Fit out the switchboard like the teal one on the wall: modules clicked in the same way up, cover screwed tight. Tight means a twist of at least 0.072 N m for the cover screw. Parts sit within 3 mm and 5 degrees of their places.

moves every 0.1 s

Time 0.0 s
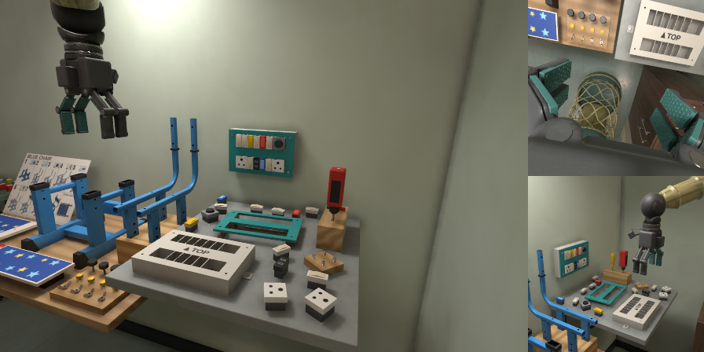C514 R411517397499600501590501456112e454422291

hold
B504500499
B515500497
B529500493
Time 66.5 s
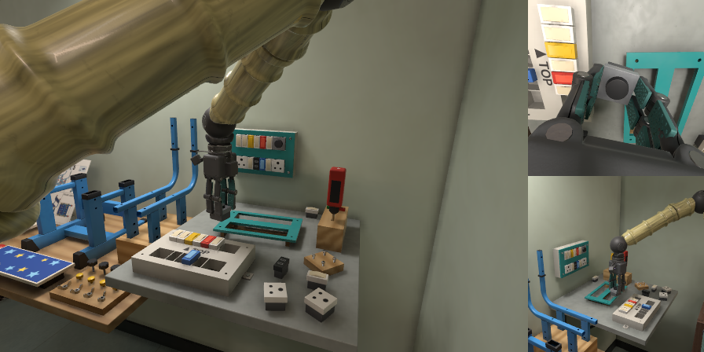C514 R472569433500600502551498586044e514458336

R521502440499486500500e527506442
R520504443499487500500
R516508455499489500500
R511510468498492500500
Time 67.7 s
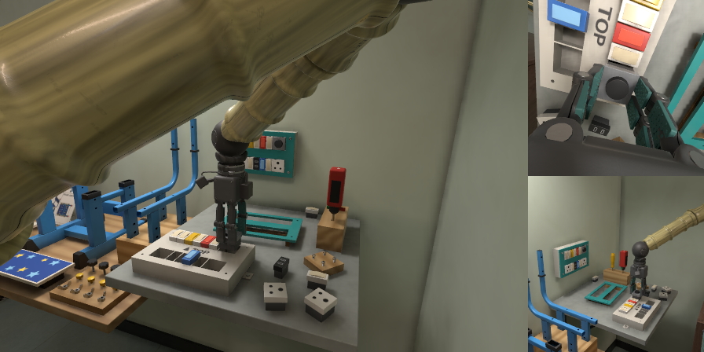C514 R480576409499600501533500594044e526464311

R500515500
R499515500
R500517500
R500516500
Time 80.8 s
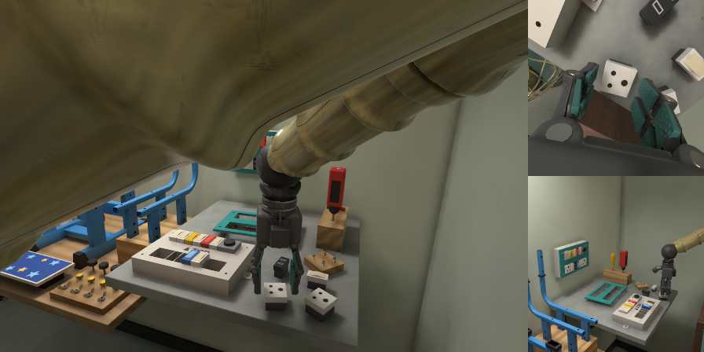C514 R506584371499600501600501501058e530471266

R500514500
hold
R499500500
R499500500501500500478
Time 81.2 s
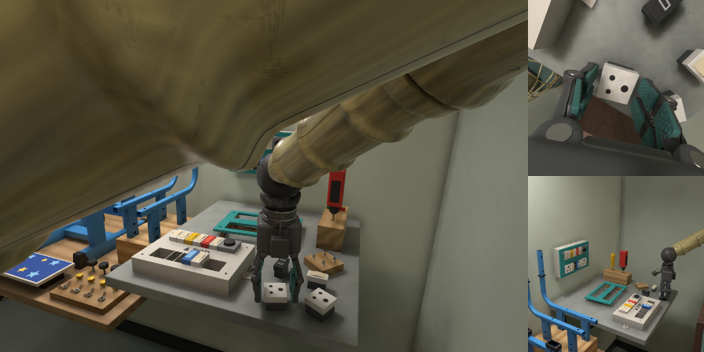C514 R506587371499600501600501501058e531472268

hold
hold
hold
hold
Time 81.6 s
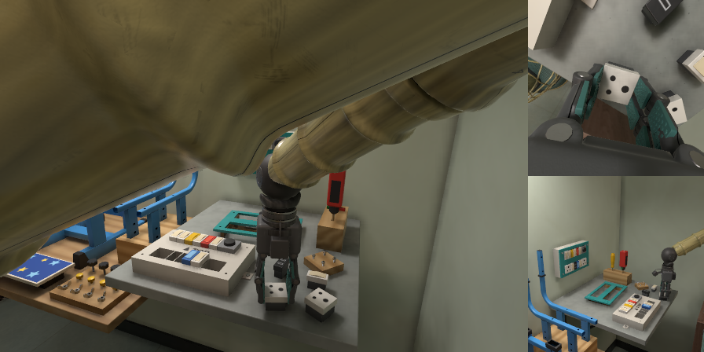C514 R506587371499600501600501501044e531472267

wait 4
R499499501
hold
hold
hold
R499486500
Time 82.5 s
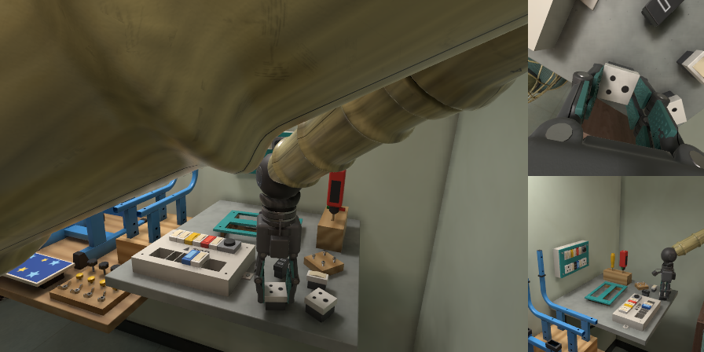C514 R506587371499600501600501501044e531472267

R498471501500498500500e494493489
R490460505499490499500e493489493
R480459511499480499500e493486503
R470470518499469500500e495485518
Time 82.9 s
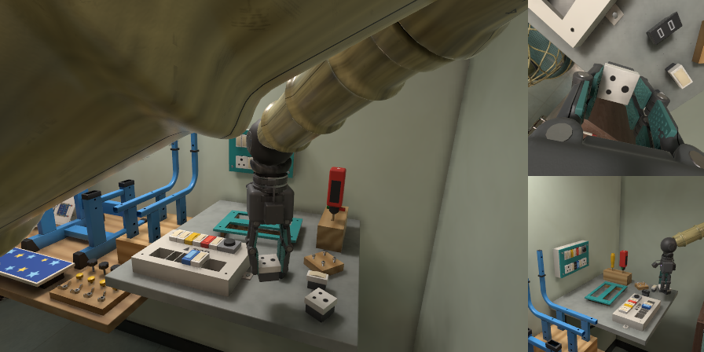C514 R500571374500600501598499521044e528468265

R464485522500462501500e498487530
R462496523500459501500e500490536
R462500523500458500500e500493539
R463503523500459500500e500496539
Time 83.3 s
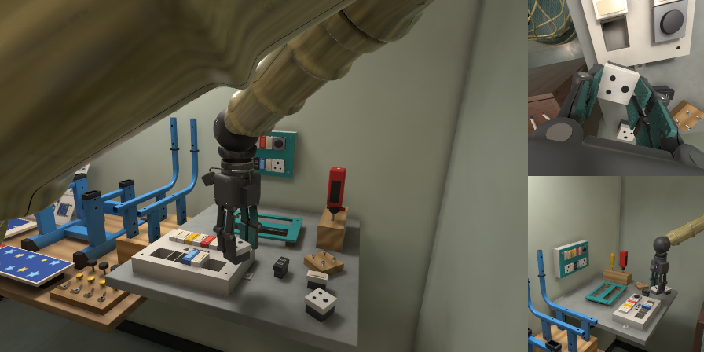C514 R484569383501600500568500573044e527462280

R465505522501462501500
R472508517501470501500
R480510511500479501500
R489507506500489501500
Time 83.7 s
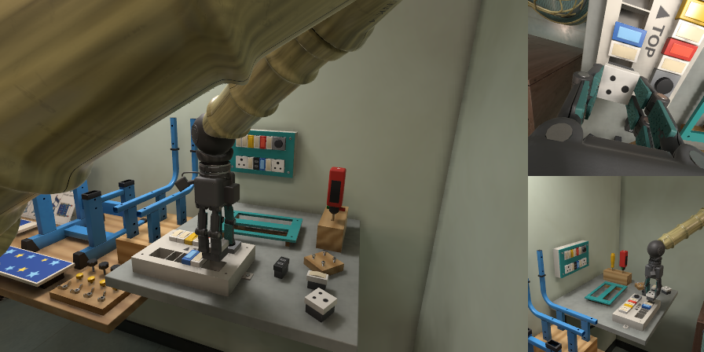C514 R474572390500600500535500594044e526461294

hold
R500500500501499500500
hold
R500500500500500500500
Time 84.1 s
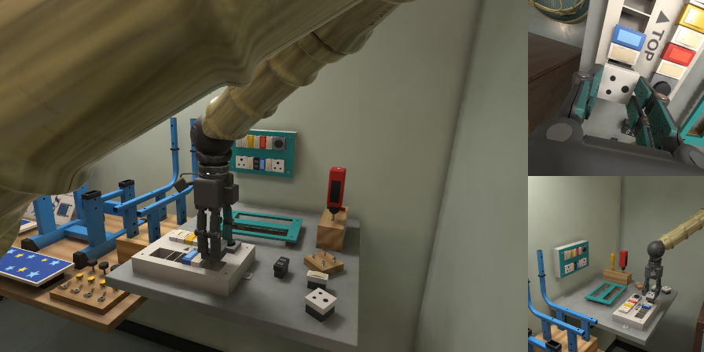C514 R474572390500600501533499594044e526461295

R499501500
R500505500
R501509500
R500512500e503506505
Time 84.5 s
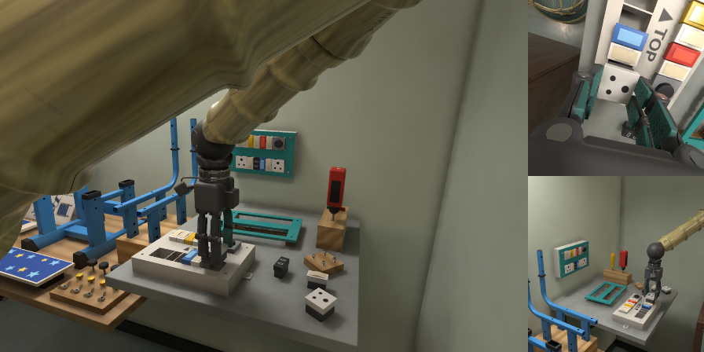C514 R474575390499600501533499594044e527462296

R500513500e503506506
R500514500e503505507
R499515500e502505508
R500516500e501505509
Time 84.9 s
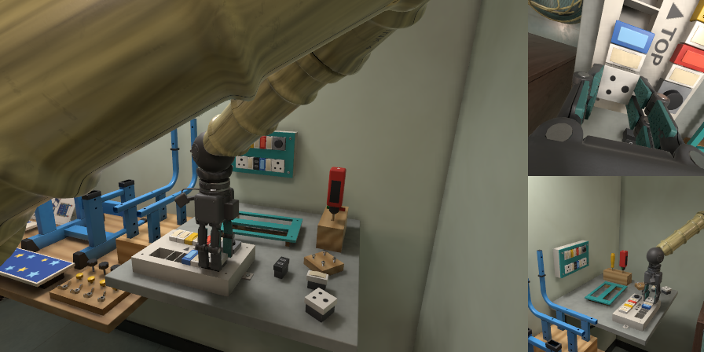C514 R474581390500600501533499594044e528464299

R500516500e502506508
R500511500
hold
R500506500
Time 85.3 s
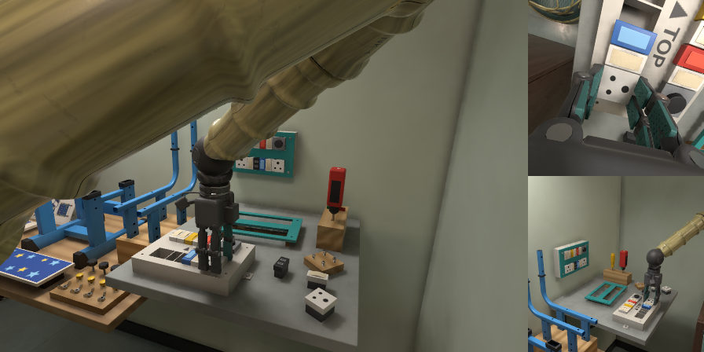C514 R474582390499600501533499594044e528465300

R500502500
R500501500
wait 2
R500501500500500500510
hold
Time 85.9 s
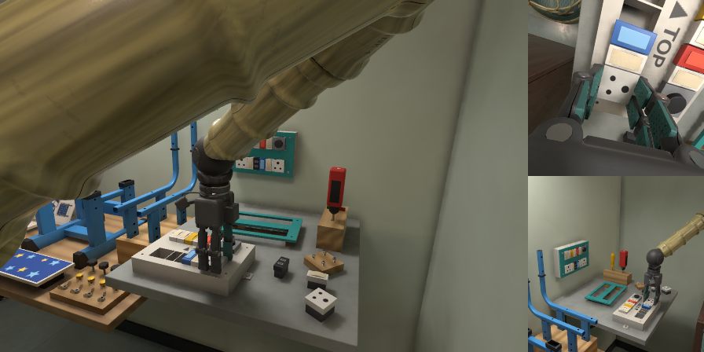C514 R474582390499600501533500594045e528465300

hold
R500499500
R501490500
R504475501500501499500
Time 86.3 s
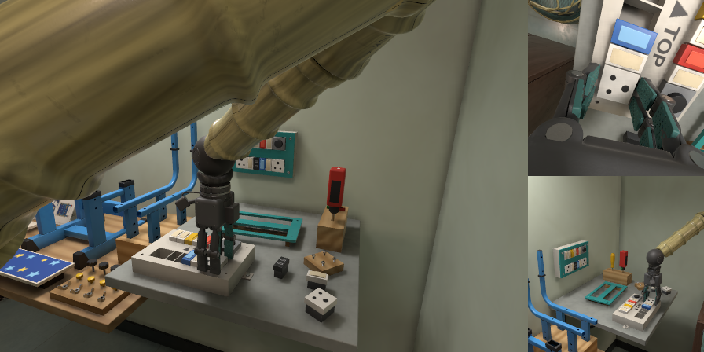C514 R474581390499600501533500594054e528464299

R519472505500503500504e500497481
R542482512500505500500e507509480
R559495517500507500500e509515485
R564503518500508500500e508515492
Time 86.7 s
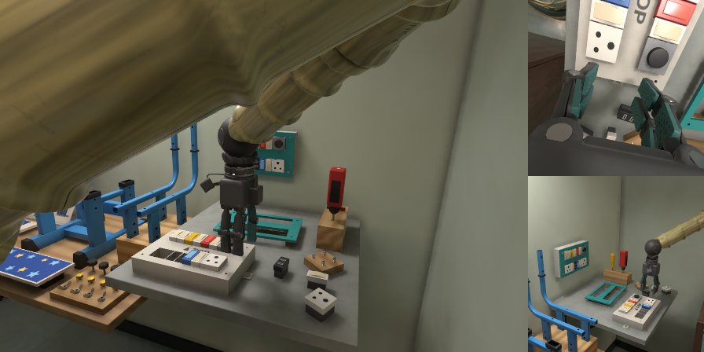C514 R486573393499600501538499592058e530466291

R553507515500506500500e507513498
R537512511500504499500e506511504
R522513506500503499500
R509508503
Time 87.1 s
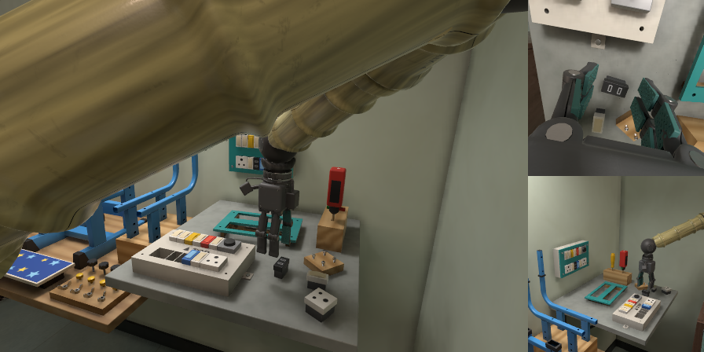C514 R507578399499600501546500589058e532471291

hold
R498499500
hold
hold
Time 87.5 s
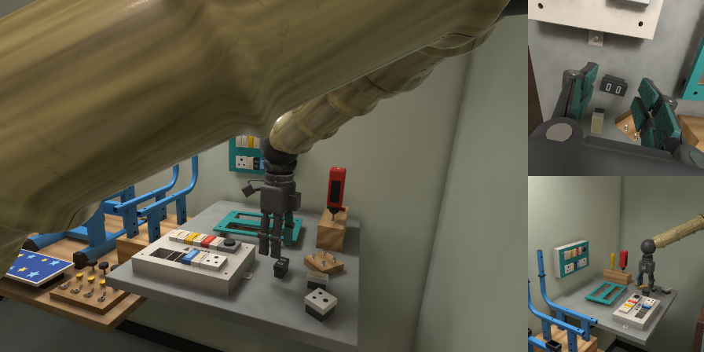C514 R508578399499600501546499589058e532471292

R499508500
R498516500500501500500
R499520500
R500519501
